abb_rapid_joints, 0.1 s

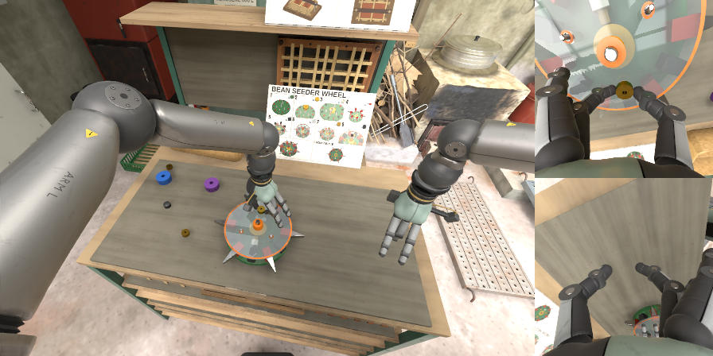R joints 106 59 -125 107 -67 2 -18, 478 -358 140, -1 0 -100, -90 43 1, 34, tips 0 -27 145, 23 102 129, 0 25 147, -23 101 131. L joints 96 1 -127 72 -56 15 44, 580 17 85, 1 1 -100, 50 87 1, 22, tips 0 22 145, 23 -81 144, 0 -18 146, -23 -86 141. Torso joints 837. Base. Head 0 48. Camera 135 -2 732, 67 0 -75, 0 -100 0
T_ROB_R: MoveAbsJ [106.4,58.6,-125.5,107.3,-67.2,2.1,-18.3], vmax, fine, tool0;
T_ROB_R: g_MoveTo 33.6;
T_ROB_R: Set_thumb [0.0,-26.5,144.8];
T_ROB_R: Set_index [23.0,102.4,129.1];
T_ROB_R: Set_middle [0.0,24.8,146.8];
T_ROB_R: Set_ring [-23.0,100.8,130.8];
T_ROB_L: MoveAbsJ [95.5,0.6,-126.9,71.8,-56.2,15.1,44.5], vmax, fine, tool0;
T_ROB_L: g_MoveTo 22.1;
T_ROB_L: Set_thumb [0.0,21.8,144.6];
T_ROB_L: Set_index [23.0,-80.6,144.2];
T_ROB_L: Set_middle [0.0,-18.0,146.5];
T_ROB_L: Set_ring [-23.0,-86.3,141.5];
Set_torso [836.8];
Set_base [0.0,0.0,0.0];
Set_head [0.1,48.0];

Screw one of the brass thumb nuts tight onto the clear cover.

T_ROB_R: MoveAbsJ [106.4,58.7,-125.5,107.4,-67.2,2.1,-18.2], vmax, fine, tool0;
T_ROB_R: g_MoveTo 33.8;
T_ROB_R: Set_thumb [0.0,-27.0,144.9];
T_ROB_R: Set_index [23.0,103.2,129.4];
T_ROB_R: Set_middle [0.0,25.1,146.1];
T_ROB_R: Set_ring [-23.0,103.2,128.5];
T_ROB_L: MoveAbsJ [92.3,2.8,-120.8,70.4,-61.5,11.3,64.4], vmax, fine, tool0;
T_ROB_L: g_MoveTo 22.6;
T_ROB_L: Set_thumb [0.0,22.8,144.6];
T_ROB_L: Set_index [23.0,-79.7,144.6];
T_ROB_L: Set_middle [0.0,-17.1,145.2];
T_ROB_L: Set_ring [-23.0,-85.6,141.9];
Set_base [0.0,0.1,0.0];
